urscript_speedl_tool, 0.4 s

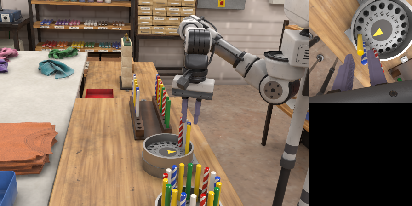R 120 392 869, -1 100 1, -97 -1 24, 22. Base. Camera 555, 2 37 93, 100 -4 0

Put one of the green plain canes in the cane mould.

speedl(in_tool([-0.157, 0.088, -0.038, 0.00, 0.00, 0.25]), a=5)
rq_move(203)
set_base([0.000, 0.000, 0.000])
